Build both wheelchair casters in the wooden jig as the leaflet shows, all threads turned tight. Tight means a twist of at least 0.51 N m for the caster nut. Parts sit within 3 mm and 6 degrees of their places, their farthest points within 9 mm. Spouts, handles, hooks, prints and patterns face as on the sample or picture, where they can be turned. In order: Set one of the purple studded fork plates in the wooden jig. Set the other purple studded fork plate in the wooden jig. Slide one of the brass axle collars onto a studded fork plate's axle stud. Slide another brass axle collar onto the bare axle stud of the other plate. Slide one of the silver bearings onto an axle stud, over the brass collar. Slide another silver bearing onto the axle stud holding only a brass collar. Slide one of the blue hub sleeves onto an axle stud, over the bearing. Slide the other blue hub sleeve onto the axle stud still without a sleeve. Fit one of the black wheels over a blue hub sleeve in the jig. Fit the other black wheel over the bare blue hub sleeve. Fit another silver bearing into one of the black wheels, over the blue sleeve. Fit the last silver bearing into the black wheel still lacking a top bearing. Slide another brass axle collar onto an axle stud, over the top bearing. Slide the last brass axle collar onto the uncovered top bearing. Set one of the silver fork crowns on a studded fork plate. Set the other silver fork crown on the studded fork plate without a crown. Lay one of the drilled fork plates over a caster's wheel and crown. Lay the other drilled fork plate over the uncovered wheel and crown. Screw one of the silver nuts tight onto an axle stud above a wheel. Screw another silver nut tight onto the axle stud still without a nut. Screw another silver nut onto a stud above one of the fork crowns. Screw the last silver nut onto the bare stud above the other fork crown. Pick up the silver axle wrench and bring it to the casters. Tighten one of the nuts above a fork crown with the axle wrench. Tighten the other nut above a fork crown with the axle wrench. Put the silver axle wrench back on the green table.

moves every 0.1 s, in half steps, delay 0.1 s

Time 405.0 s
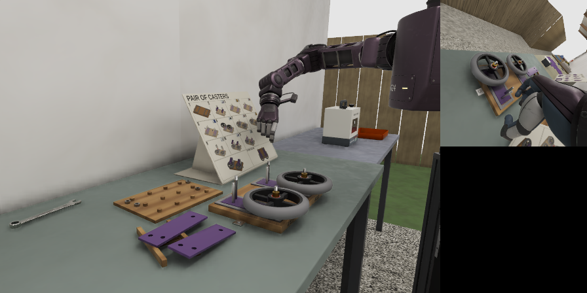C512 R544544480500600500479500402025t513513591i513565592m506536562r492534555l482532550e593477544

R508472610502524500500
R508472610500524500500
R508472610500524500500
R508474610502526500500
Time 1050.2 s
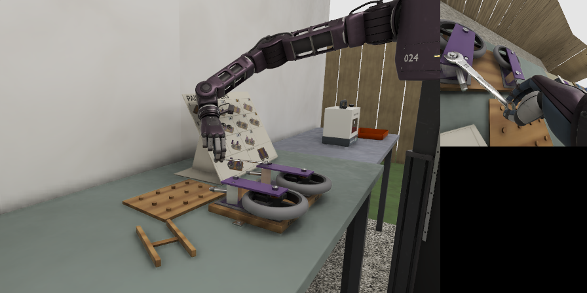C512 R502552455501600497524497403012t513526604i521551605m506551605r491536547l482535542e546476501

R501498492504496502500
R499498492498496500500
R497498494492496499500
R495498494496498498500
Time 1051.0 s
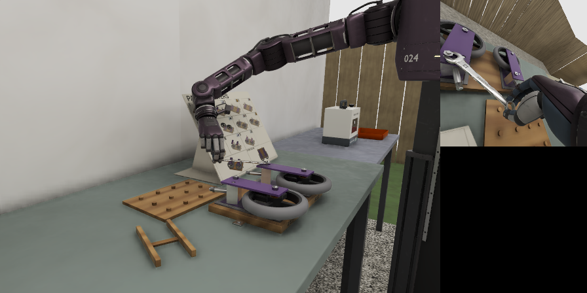C512 R501552453501600497528497404012t514526604i521551605m506551605r491536547l482535542e545478497

hold
R502498500
R500498498500502500500
R496498496
R495498492500500500500
R493498491500498500500
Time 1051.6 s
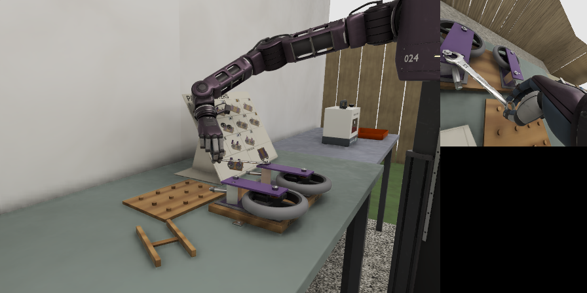C512 R500552453501600498527497404012t514526604i521551605m506551605r491536547l482535542e545478497

R495498488500496500500
R498500478500488500500
R505498467500480500500
R512498459500474500500
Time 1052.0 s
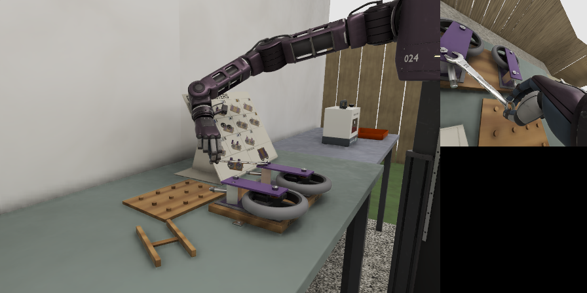C512 R499552451502600498531497405012t514526604i521551605m506551605r491536547l482535542e543479493

R518498454500468502500
R522498452500466502500
R524498454500466500500
R526500455500466500500
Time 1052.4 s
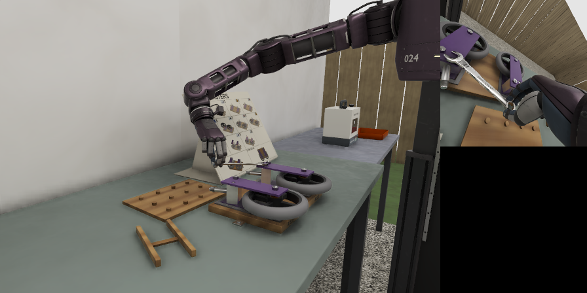C512 R502552441501600498551497414012t514526604i521551605m506551605r491536547l482535542e541480485

R530500457500466500500
R532498459500466500500e493496465
R535498461500466500500
R539498462500466500500
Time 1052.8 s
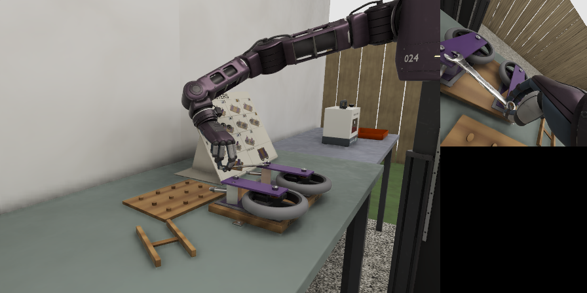C512 R507552433502600498570497429012t514526604i521551605m506551605r491536547l482535542e540481477

R539498464500468500500
R541498468500468500500
R543498470500468498500
R546498472500466498500e498488478
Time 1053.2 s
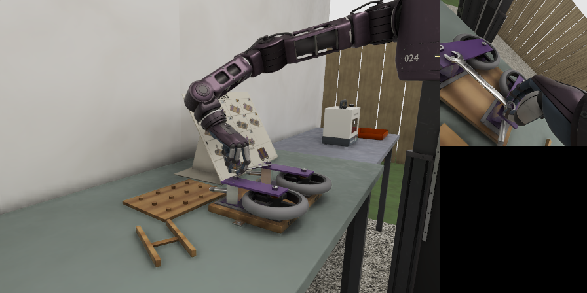C512 R515552426502600499585497447012t514526604i521551605m506551605r491536547l482535542e539480472

R546498474500466500500e494482474
R548498476500466500500e496482480
R549500482500468500500e496486482
R545500486500470500500e496484482
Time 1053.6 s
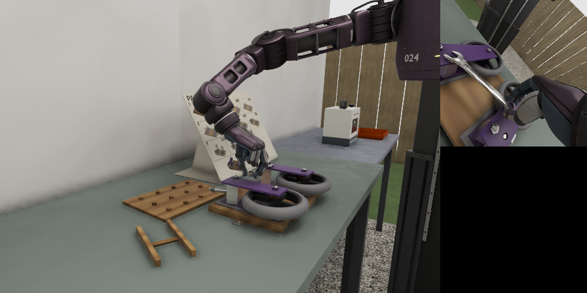C512 R524552420503600499595497470012t514526604i521551605m506551605r491536547l482535542e538478467

R539498490500474500500e497486486
R526498498500484500500
R514498505
R505498510
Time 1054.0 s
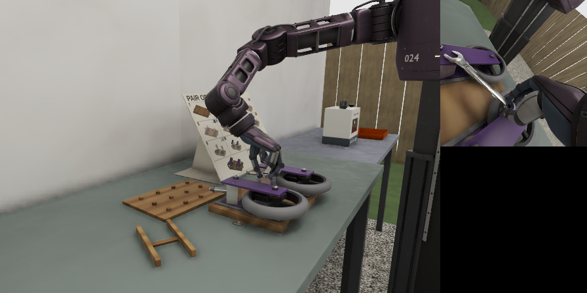C512 R531552418503600500599497487012t514526604i521551605m506551605r491536547l482535542e537475465

R503498510
hold
Rt501517494
hold
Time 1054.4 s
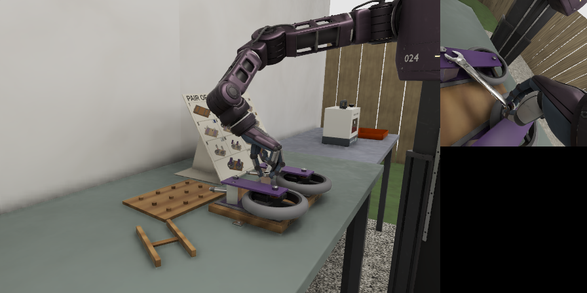C512 R532552420503600500599497487012t514526604i521551605m506551605r491536547l482535542e537475467

hold
R504498500500496500500
R506498499500494500500
R506498501502494500500
hold
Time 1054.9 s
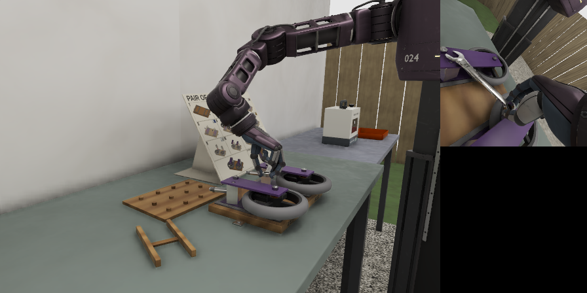C512 R532552420503600500599496489012t514526604i521551605m506551605r491536547l482535542e537475466

R504498504500498502500
R503498506
R503498508
R503500508
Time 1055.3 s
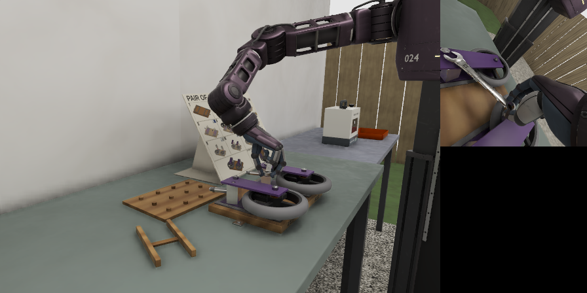C512 R532552421503600500600497491012t513526604i521551605m506551605r491536547l482535542e537474467

R503500506
R503500506
hold
R502498502
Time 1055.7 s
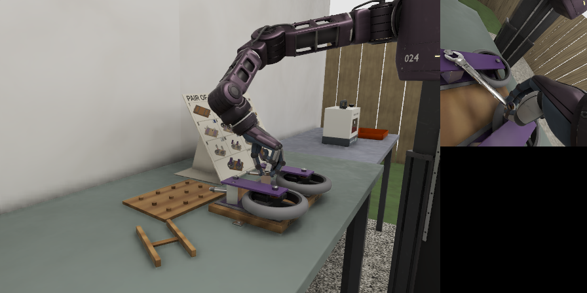C512 R532552422503600500600497491012t513526604i521551605m506551605r491536547l482535542e537474468

hold
hold
R506498503500496500500
R509500507500494500500
R511500509500494500500
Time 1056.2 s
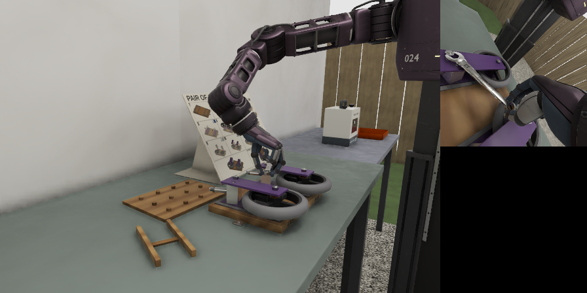C512 R533552423503600500600497493012t513526604i521551605m506551605r491536547l482535542e537474468

R509500511502494500500
R505498510502498500500
R501500506500502500500
R496500504500506500500
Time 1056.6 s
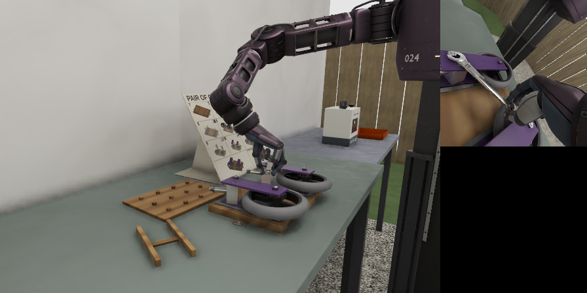C512 R533552424503600500600497495012t513526604i520551605m506551605r491536547l482535542e537474469

R492500505500508500500
R486500505500512500500
R480498506500518500500
R474498506500522500500
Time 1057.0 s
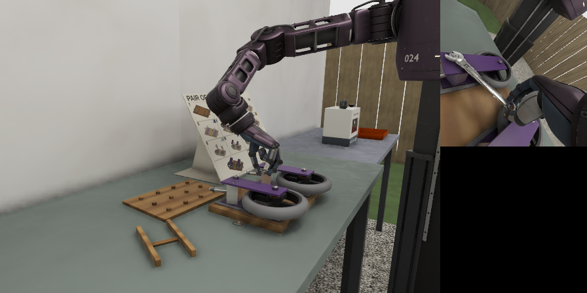C512 R530552425503600500599497486012t513525604i521551605m506551605r491536547l482535542e538475471

R469498509500526500500e501500508
R469500511500528500500e501496508
R469500513500528502500e501500514
R469498515500528502500
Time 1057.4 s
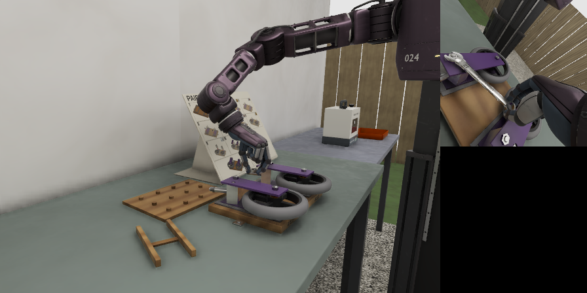C512 R524552427503600499594497467012t513526604i521551605m506551605r491536547l482535542e538475473

R470498519500528502500
R470498519500528500500
R475500516500524500500
R485500511500514502500
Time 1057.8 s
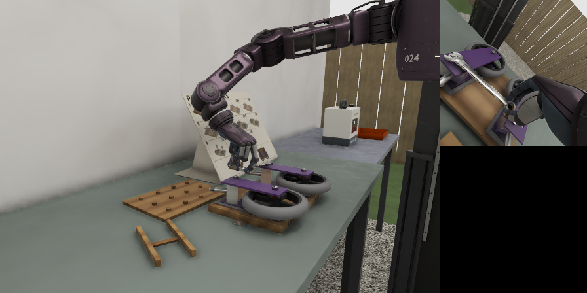C512 R518552431503600499587496451012t513526604i521551605m506551605r491536547l482535542e538476476

R494498505
hold
hold
hold
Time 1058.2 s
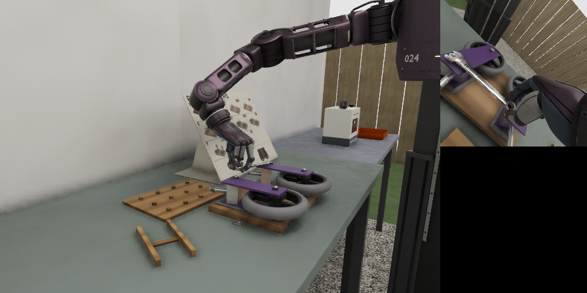C512 R517552432502600499585497447012t513526604i521551605m506551605r491536547l482535542e539476477

R495498507500510500500
R485498513500520500500
R476500522500526500500
R474500528500528500500
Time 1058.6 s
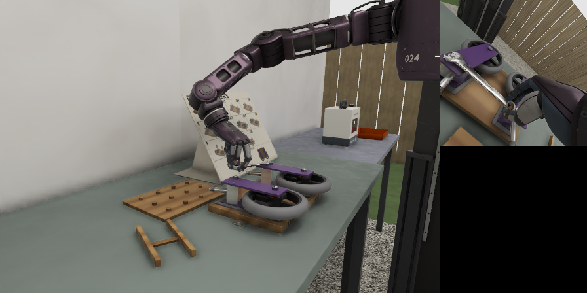C512 R514552434502600498580497440012t513526604i521551605m506551605r491536547l482535542e539476479

R475500530500530500500
R475498532500532500500e504494526
R479498530500530500500
R483498530502526502500
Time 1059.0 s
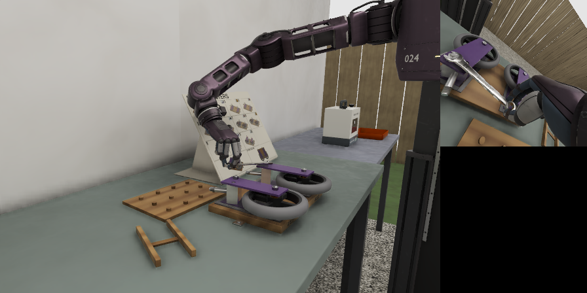C512 R509552440502600498565497424012t513526604i521551605m506551605r491536547l482535542e540476483

R490500519502516502500
hold
R500500502500502500500
hold
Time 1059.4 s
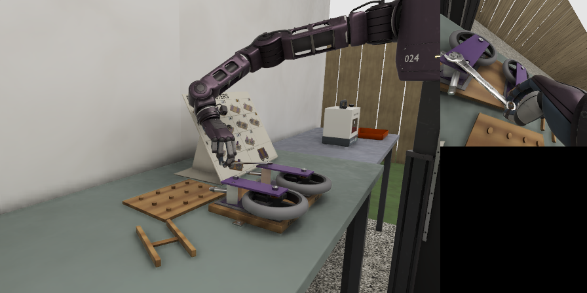C512 R507552443502600498558497418012t513526604i521551605m506551605r491536547l482535542e541476487

hold
R497498508500506500500
R492498519500516500500
R488500527500522502500e513506531
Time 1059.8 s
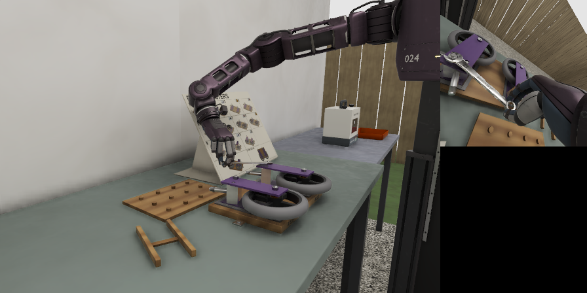C512 R506552444502600498555497416012t513526604i521551605m506551605r491536547l482535542e541476487

R489500531500526502500
R491498533500526500500t501515495i497490496
R493498529500522500500
R496498518500514500500
